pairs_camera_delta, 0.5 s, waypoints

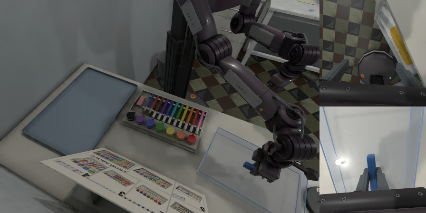R 336 222 602, -2 58 82, -52 69 -50, 16. L 488 -57 753, -2 57 82, -87 39 -30, 110. Base. Camera 670, 2 -58 -82

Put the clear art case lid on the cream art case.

R: position x=-3 y=-24 z=-30 rotation rx=-0.1 ry=+0.0 rz=+0.0 grip=-16 | L: position x=+0 y=+0 z=+0 | base forward=+0 left=+0 turn_left=+0.0
